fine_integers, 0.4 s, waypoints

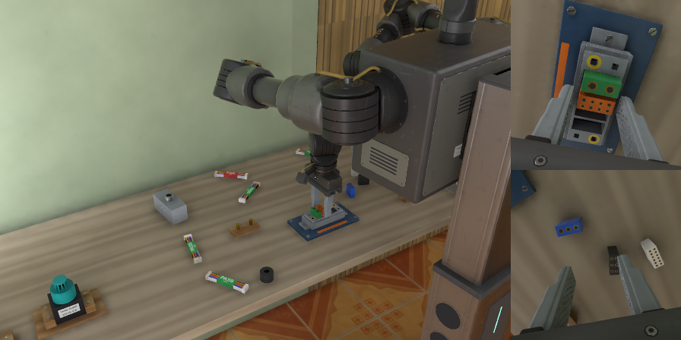R 384 -130 112, 0 1 -100, 93 -38 0, 44. L 319 77 52, 0 1 -100, 99 -11 -1, 44. Base. Camera -515 884 858, 70 -50 -51, -59 -81 -3
38426,-13019,11169,-26042,-17499,-53,4387,31902,7681,5245,-23333,-20931,-4,4387,0,0,0

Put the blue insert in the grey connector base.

37304,-10026,9028,-26012,-17582,-56,5187,32469,8911,8136,-23453,-20845,-19,2587,44,0,-7
